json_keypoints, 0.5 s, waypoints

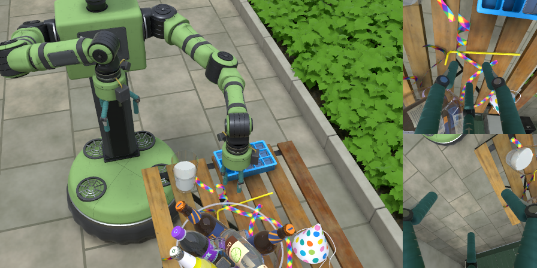R 476 -6 1010, 0 0 -100, 0 100 0, 102. L 634 306 810, 6 1 -100, -60 80 -3, 44. Camera 1401 -22 1862, -67 19 -72, 26 97 2
{"right": {"points": [476.0, -6.5, 1130.0, 476.0, -67.4, 1010.0, 476.1, 54.6, 1010.1]}, "left": {"points": [626.4, 305.1, 930.0, 614.4, 331.8, 809.3, 653.0, 280.4, 811.2]}}

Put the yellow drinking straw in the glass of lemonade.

{"right": {"points": [476.5, -6.4, 1129.6, 476.4, -67.4, 1009.6, 476.5, 54.6, 1009.7]}, "left": {"points": [633.2, 303.4, 876.4, 628.2, 320.6, 756.0, 652.5, 288.2, 757.2]}}
